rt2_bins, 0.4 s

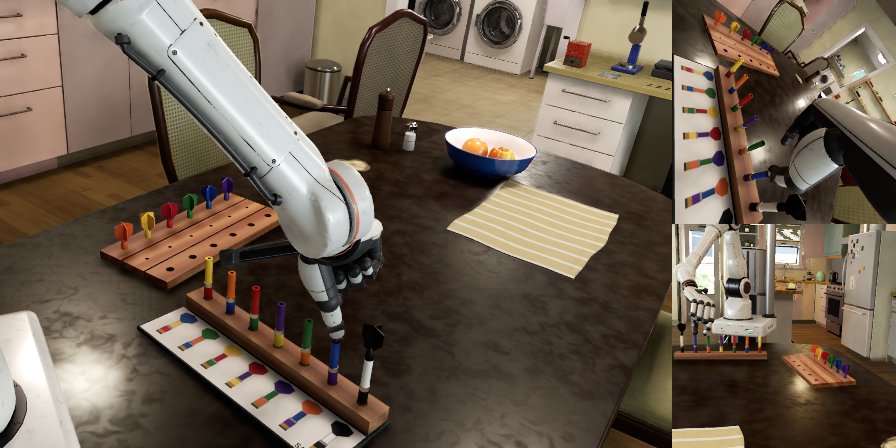R 549 -5 135, 29 -2 -96, 46 88 12, 27, tips 23 32 177, 21 100 178, 9 62 105, -14 57 94, -31 56 84. Camera 102 -638 659, 50 74 -45, 85 -51 11

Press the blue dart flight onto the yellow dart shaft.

0 131 129 134 129 126 127 203 124 132 127 128 128 128 128 128 128 128 128 128 128 128 128
